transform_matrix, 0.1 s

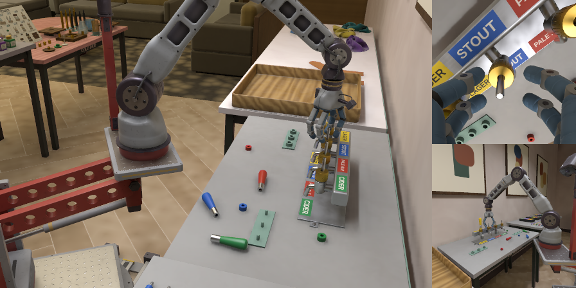R 834 -228 144, 1 0 -100, -95 -30 -1, 43, tips 18 -29 147, 18 30 146, -18 31 146, -18 -30 146. Base. Camera 130 -1254 700, 29 85 -45, 95 -31 2
matrix: 0.300 -0.954 0.007 0.834 -0.954 -0.300 -0.004 -0.228 0.006 -0.005 -1.000 0.144; gripper: 0.043; thumb: 0.018 -0.029 0.147; index: 0.018 0.030 0.146; middle: -0.018 0.031 0.146; ring: -0.018 -0.030 0.146
base: 0.000 0.000 0.000

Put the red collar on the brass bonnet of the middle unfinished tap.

matrix: 0.468 -0.883 0.007 0.809 -0.883 -0.469 -0.003 -0.196 0.006 -0.005 -1.000 0.157; gripper: 0.044; thumb: 0.018 -0.030 0.147; index: 0.018 0.030 0.147; middle: -0.018 0.030 0.147
